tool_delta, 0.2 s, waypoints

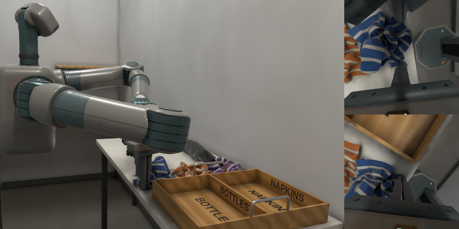R -79 431 1096, 0 100 0, -70 0 -71, 4. L -114 431 1239, 0 100 0, -94 0 -35, 0. Base. Camera 445, 1 16 99, 100 -4 0

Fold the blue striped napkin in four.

R500500502500500500502 L501499494500500500520 B500500500
